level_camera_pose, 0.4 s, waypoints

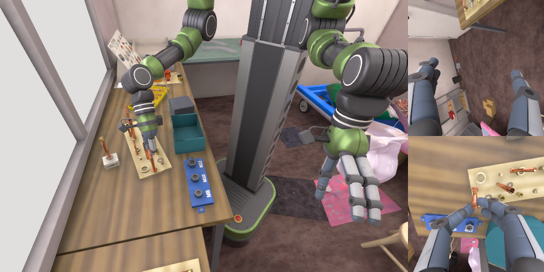R -174 471 472, -6 100 3, -42 -5 90, 6, tips 0 -10 145, 12 9 144, -12 16 146. L 261 329 194, -13 70 -70, 13 71 69, 126, tips 0 75 145, 12 -74 147, -12 -74 147. Base. Camera 601, 1 65 76, 100 -1 0
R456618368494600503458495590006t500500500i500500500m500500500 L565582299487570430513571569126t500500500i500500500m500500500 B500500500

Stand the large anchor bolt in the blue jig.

R457612368494600503458495590000t500506498i500494497
